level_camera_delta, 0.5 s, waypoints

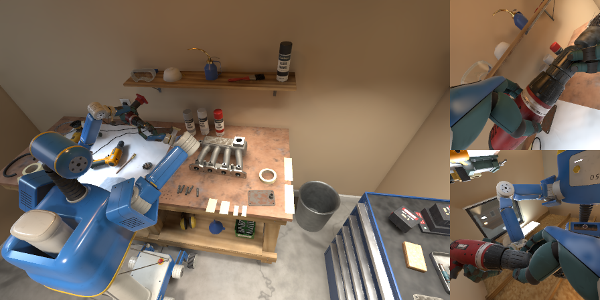R -530 758 1006, -57 -59 57, -64 -12 -76, 32, tips 13 22 124, 21 70 125, 4 68 125. L -626 761 1089, 6 94 33, -61 29 -74, 54, tips 17 -12 124, 22 -81 125, 5 -82 126. Base. Camera 1064, -5 70 71, 100 7 0

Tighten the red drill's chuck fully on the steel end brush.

R500498500530498475484t503519496i500487497m501495498 L500495498501500499485t507443475i498539488m499522493 B500500500
